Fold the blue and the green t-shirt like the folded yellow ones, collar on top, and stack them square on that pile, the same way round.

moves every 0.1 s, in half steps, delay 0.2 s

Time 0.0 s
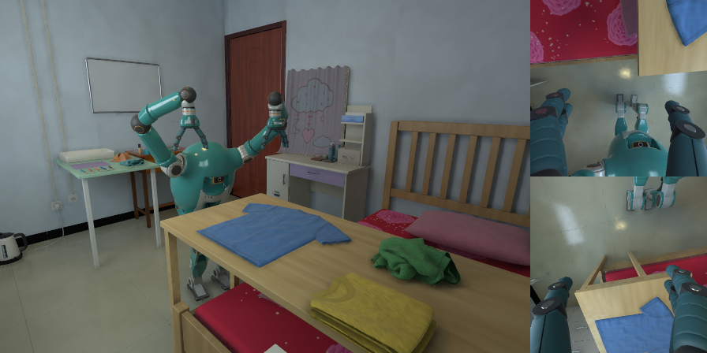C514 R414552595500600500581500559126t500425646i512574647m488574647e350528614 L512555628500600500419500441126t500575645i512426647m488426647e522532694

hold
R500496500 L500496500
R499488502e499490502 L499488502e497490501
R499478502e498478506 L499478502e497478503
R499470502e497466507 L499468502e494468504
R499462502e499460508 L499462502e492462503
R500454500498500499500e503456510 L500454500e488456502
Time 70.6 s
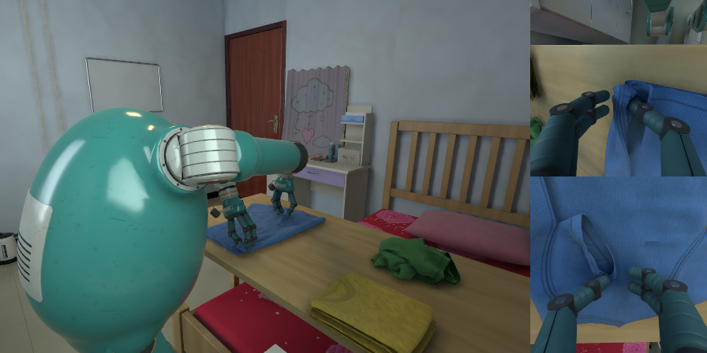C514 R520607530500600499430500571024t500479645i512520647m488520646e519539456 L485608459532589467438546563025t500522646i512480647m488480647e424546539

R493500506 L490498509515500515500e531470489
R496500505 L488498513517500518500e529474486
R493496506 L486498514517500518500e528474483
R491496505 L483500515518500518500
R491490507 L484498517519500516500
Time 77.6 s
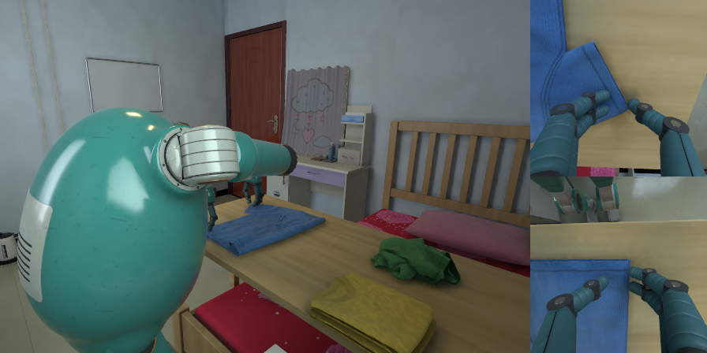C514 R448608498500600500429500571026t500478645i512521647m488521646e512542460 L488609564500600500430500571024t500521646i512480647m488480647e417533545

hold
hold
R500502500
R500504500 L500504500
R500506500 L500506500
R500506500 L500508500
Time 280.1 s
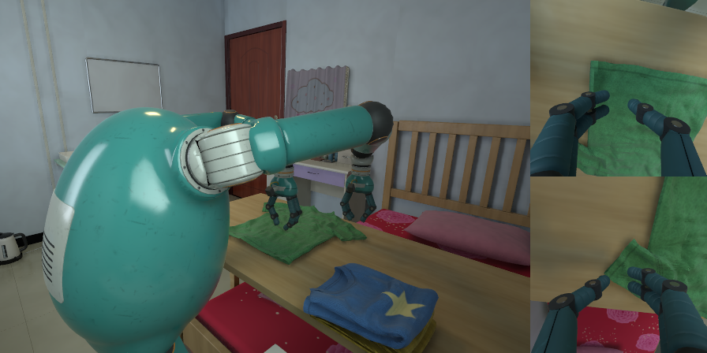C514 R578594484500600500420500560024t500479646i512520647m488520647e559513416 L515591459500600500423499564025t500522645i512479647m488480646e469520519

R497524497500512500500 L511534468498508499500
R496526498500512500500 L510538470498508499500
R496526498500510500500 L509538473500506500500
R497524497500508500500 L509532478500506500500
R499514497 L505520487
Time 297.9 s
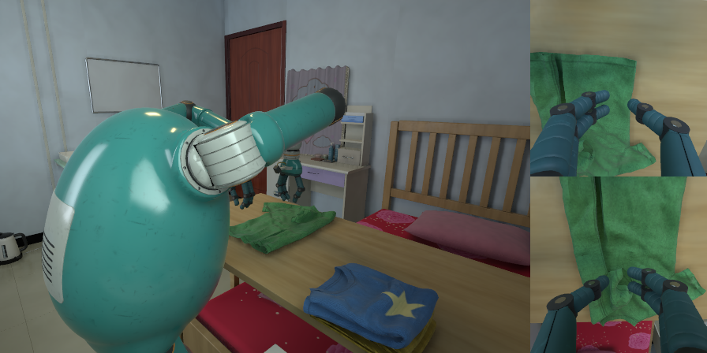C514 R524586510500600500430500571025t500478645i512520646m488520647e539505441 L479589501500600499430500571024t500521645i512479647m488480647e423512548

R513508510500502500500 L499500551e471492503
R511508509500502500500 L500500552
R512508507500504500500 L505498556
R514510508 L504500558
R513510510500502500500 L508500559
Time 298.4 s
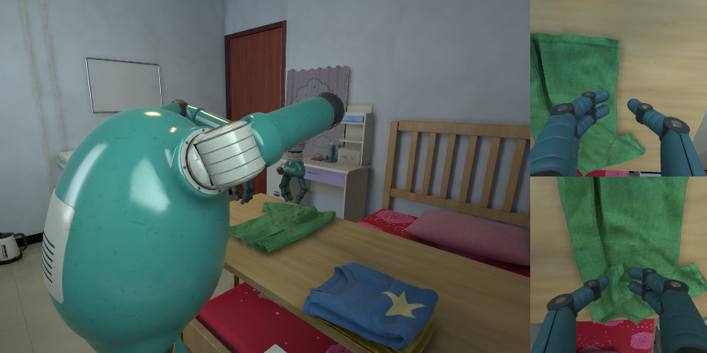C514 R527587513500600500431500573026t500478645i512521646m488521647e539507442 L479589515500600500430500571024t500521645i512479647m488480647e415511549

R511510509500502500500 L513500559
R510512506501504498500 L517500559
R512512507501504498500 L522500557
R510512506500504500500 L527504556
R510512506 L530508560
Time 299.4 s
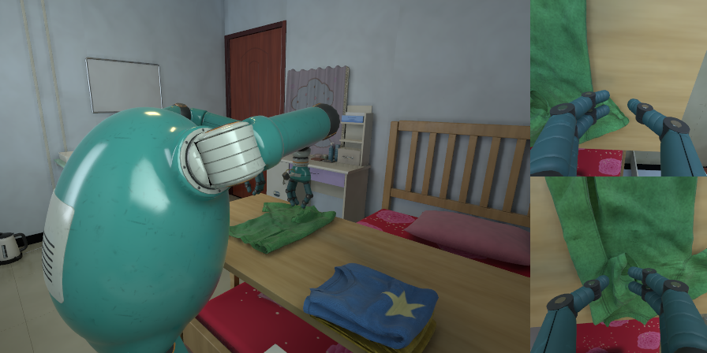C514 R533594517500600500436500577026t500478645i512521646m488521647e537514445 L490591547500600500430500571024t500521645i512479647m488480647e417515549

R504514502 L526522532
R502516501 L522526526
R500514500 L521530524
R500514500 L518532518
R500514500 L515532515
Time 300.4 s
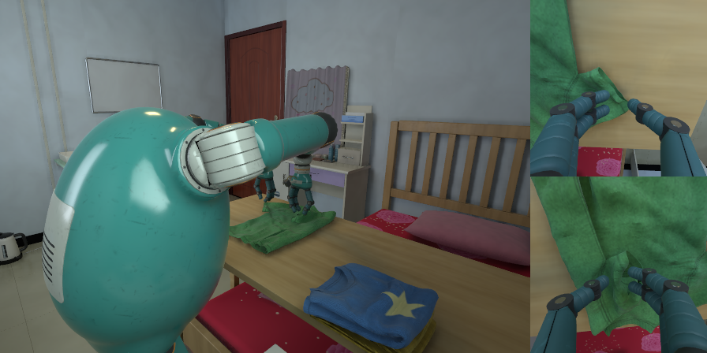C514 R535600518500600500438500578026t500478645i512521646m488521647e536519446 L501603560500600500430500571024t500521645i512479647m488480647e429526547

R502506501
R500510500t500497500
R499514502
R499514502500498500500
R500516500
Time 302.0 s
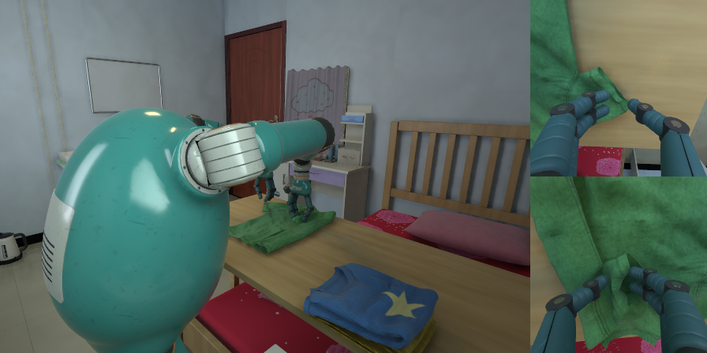C514 R535606518500600500437500578026t500478645i512521647m488521647e535523448 L501603561500600500430500571024t500521645i512479647m488480647e429526547

Ri500495500m500495500
Rt500505500i500495500m500495500
Rt500505500i500495500m500495500
Ri500495500m500495500
Rt500505500i500495500m500495500
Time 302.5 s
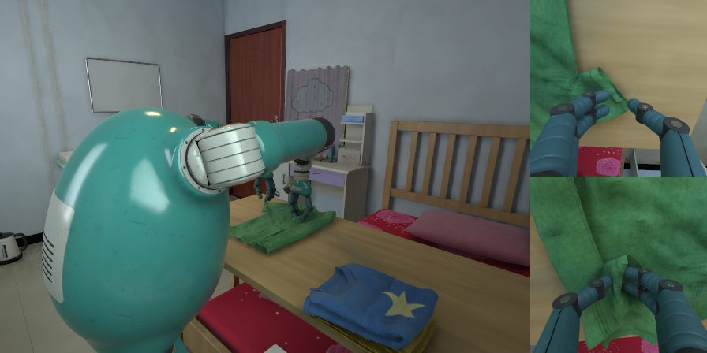C514 R535606518500600500437500578013t500484645i512514647m488515647e535523448 L501603560500600500430500571024t500521645i512479647m488480647e429526547

Rt500505500i500495500m500495500
Rt500505500i500495500m500494500
Rt500505500i500495500m500494500
Rt500505500i500495500m500494500
Rt500505500i500494500m500494500
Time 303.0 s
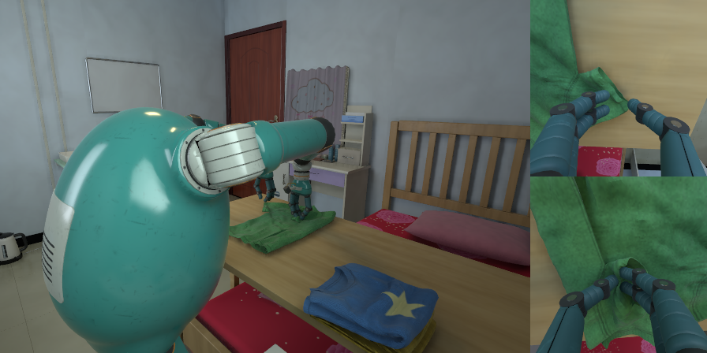C514 R535606518500600500437500578000t500492645i512508647m488508647e535523448 L501603560500600500430500571024t500521645i512479647m488480647e429526547

Ri500494499m500494499
Rt500508496i500493497m500492496
Rt500514493i500489494m500488494
Rt500518491i500486493m500485493
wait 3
R501500498
hold
hold
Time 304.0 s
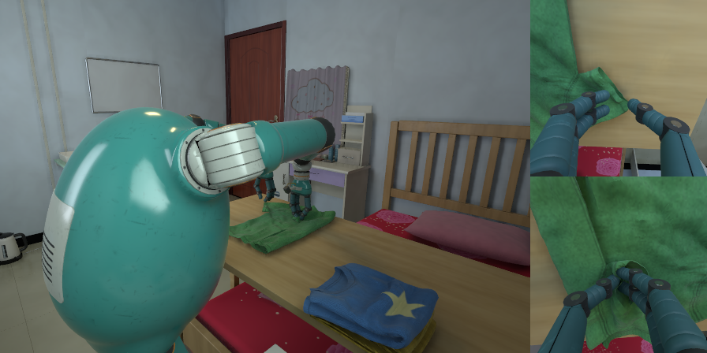C514 R535606518500600500437500578000t500493647i512505648m488505648e535523448 L501603560500600500430500571024t500521645i512479647m488480647e429526547

hold
R503498499
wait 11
R497496501
R497492503
R494492504
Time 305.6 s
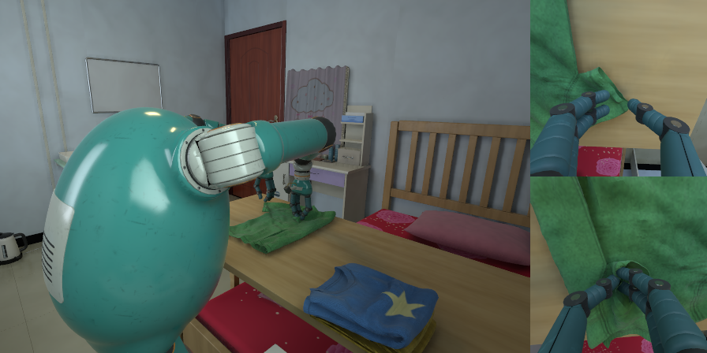C514 R536606517500600500437500578000t500493647i512505648m488505648e536523447 L501603560500600500430500571024t500521645i512479647m488480647e429526547

R493494506499502502500
R493494508
R491496507500500500500
R489498506
R491498505
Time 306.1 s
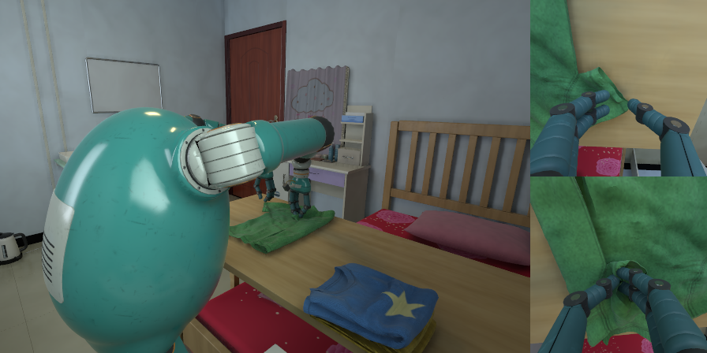C514 R534604519499600500438500578000t500493647i512505648m488505648e535522448 L501603560500600500430500571024t500521645i512479647m488480647e429526547

hold
R499500502
hold
hold
hold
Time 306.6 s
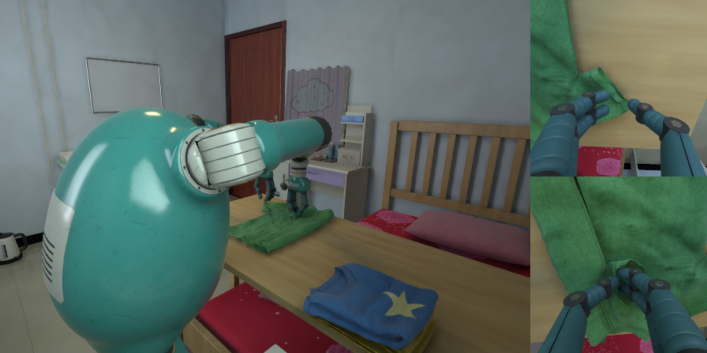C514 R532604520500600500438500578000t500493647i512505648m488505648e533522449 L501603560500600500430500571024t500521645i512479647m488480647e429526547

R497502501t500516492i500487494
R496502505t500509495i500494496m500493496
R493502506t500496498i500506499m500506498
R494504504t500486499i500515499m500515499
R494504504t500484499i500517499m500517499
R494502504t500487500i500513500
R493502506t500494500i500506500m500506500
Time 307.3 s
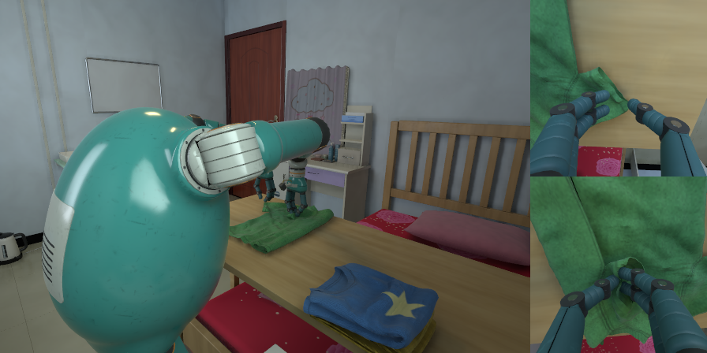C514 R531605521500600500438500578002t500490645i512509646m488509646e532523450 L501603561500600500430500571024t500521645i512479647m488480647e429526547

R493504506t500499500
R494504504
R494504504
R494502504
R494502504
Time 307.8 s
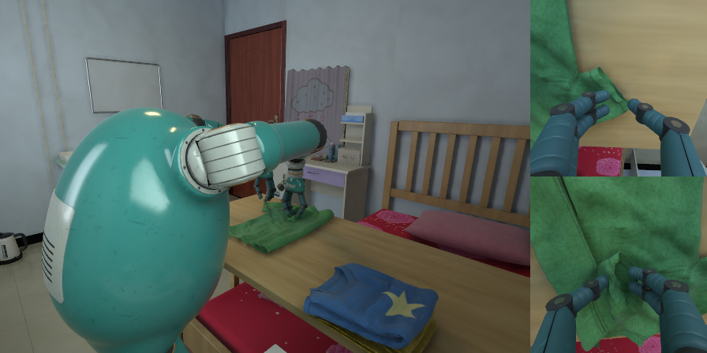C514 R529605522500600500438500578026t500478645i512521646m488521647e531524451 L501603561500600500430500571024t500521645i512479647m488480647e429526547

R497502503
hold
R500500500
hold
R497500501
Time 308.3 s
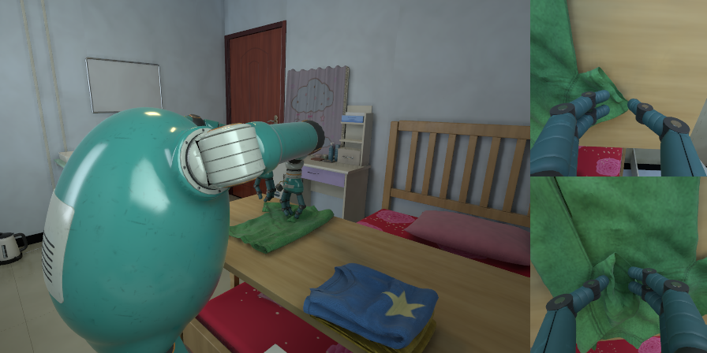C514 R528606523500600500438500578026t500478645i512521646m488521647e529525452 L501603560500600500430500571024t500521645i512479647m488480647e429526547

R490502509
R480504518
R472504521500498500500
R470500520
R471488514500496500500
R470476505500494500500e491476505
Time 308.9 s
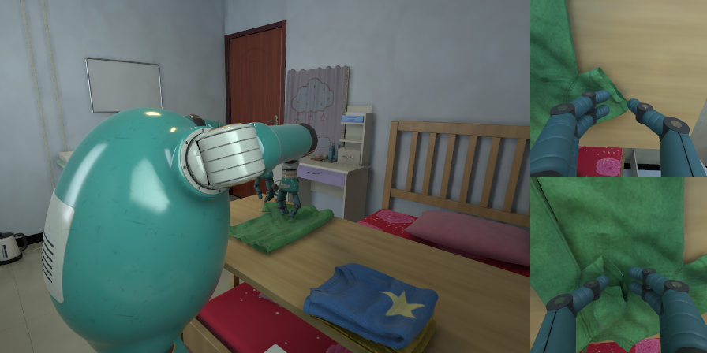C514 R523607526500600500437500578026t500478645i512521646m488521647e525527454 L501603561500600500430500571024t500521645i512479647m488480647e429526547

R471470492500494500500e506460496 L500500500
R475468481500494500500
R475464477
R471462471500496500500
R466464467500494500500
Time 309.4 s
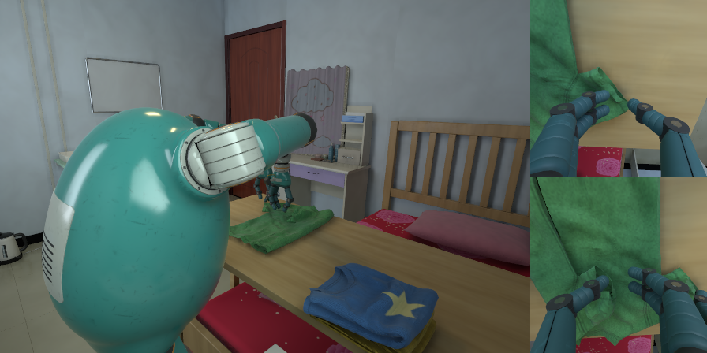C514 R516600525500600500433500574026t500478645i512521646m488521647e524521455 L501603561500600500430500571024t500521645i512479647m488480647e429526547

R464468466500494500500
R464478466499496502500
R462488465499496502500e505468487
R460496466
R455500468
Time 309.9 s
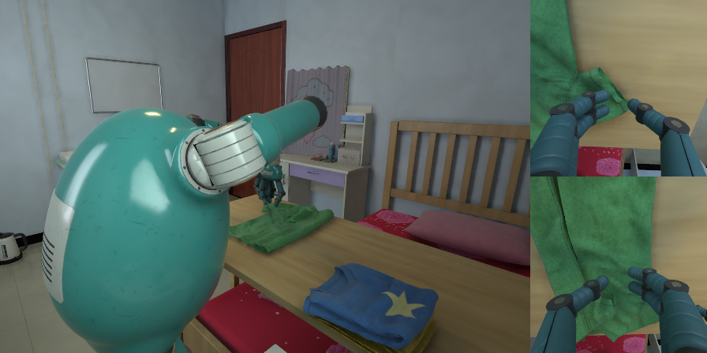C514 R506592516500600500430500572026t500478645i512521646m488521647e530509450 L501603561500600500430500571024t500521645i512479647m488480647e429526547

R449504471
R447504472
R446504474e484484507
R446504478e479484509
R448506479e479488509
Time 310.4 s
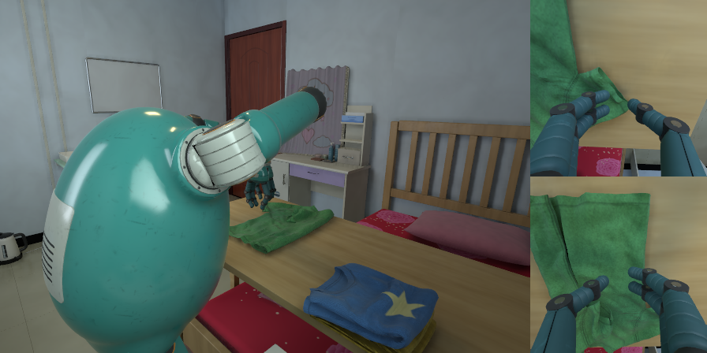C514 R493592507500600500430500571026t500478645i512521646m488521647e529504449 L501603561500600500430500571024t500521645i512479647m488480647e429526547

R452506480e478492511
R456510482
R459510485
R461512489
R463520489
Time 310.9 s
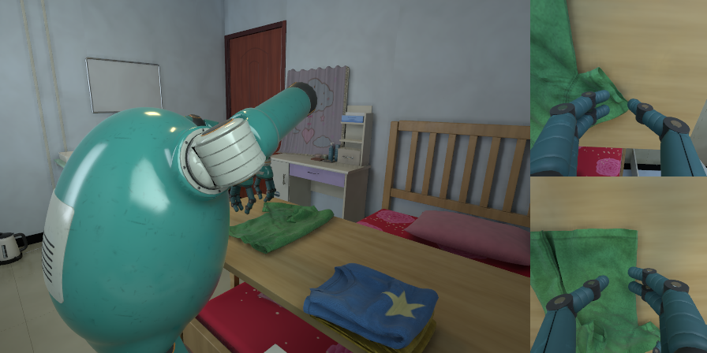C514 R480594502500600500430500571026t500478645i512521646m488521647e523501451 L501603560500600500430500571024t500521645i512479647m488480647e429526547

R469524492
R473526493
R474526496
R476524496e480508511
R488514497
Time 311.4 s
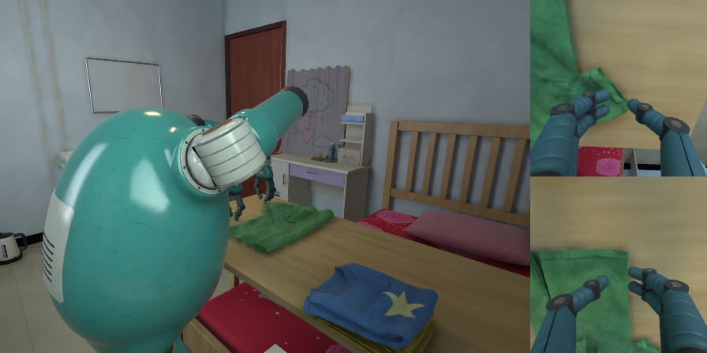C514 R471600499500600500430500571026t500478645i512521646m488521647e518503455 L501603561500600500430500571024t500521645i512479647m488480647e429526547

R496504498
hold
hold
L510492491
L518482483e516486493
L524478478e520482493
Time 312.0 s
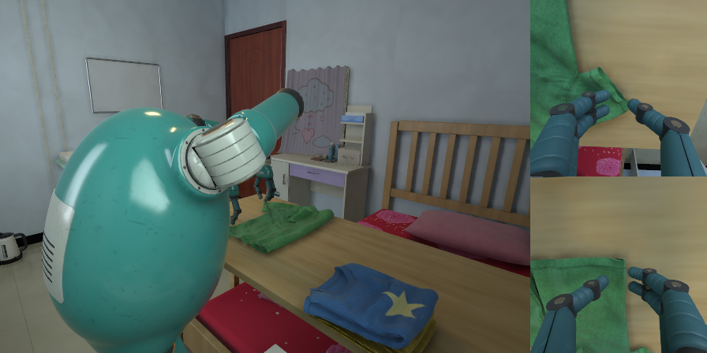C514 R468603499500600500430500571026t500478645i512521646m488521647e515504456 L501603561500600500430500571024t500521645i512479647m488480647e429526547

L528478475
L527482472
L531476472
L535486467
L538492466
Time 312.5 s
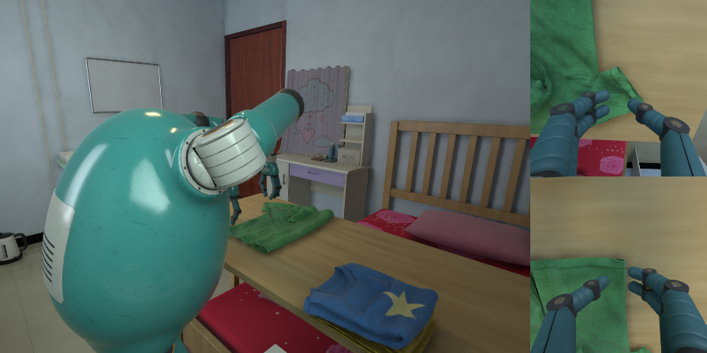C514 R468603499500600500430500571026t500478645i512521646m488521647e515504456 L507597555500600500430500571024t500521645i512479647m488480647e434522546

L539496462
L543498459
L544498460
L545498458e544498471
L545500458
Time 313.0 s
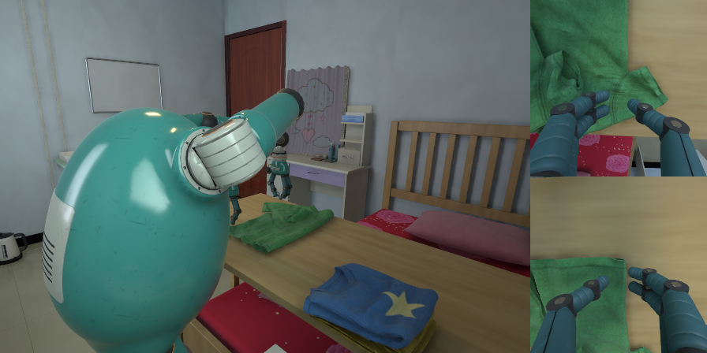C514 R468603499500600500430500571026t500478645i512521646m488521647e515504456 L518595545500600500430500571024t500521645i512479647m488480647e444523541

L542500461
R500502500 L536506465
L534506469
L528520473
L522536479
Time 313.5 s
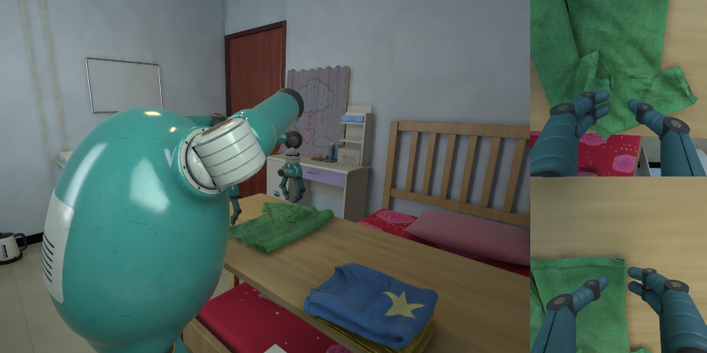C514 R468603499500600500430500571026t500478645i512521646m488521647e515504456 L529595534500600500430500571024t500521645i512479647m488480647e455524533

L513542490
L505540498
L500536500
L498534499
L500520500
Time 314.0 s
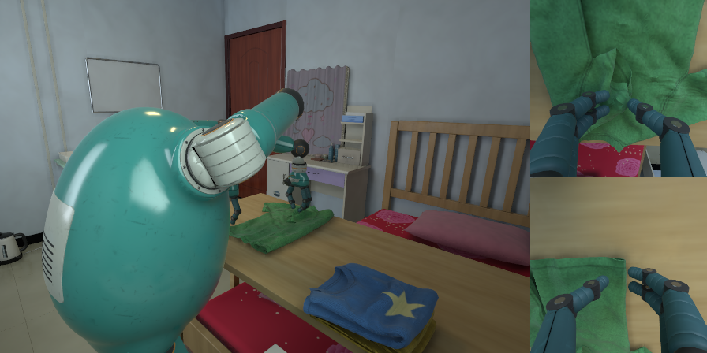C514 R468603499500600500430500571026t500478645i512521646m488521647e515504456 L534604529500600500430500571024t500521645i512479647m488480647e461530528

hold
hold
hold
L499502502
L499506502
L500508500
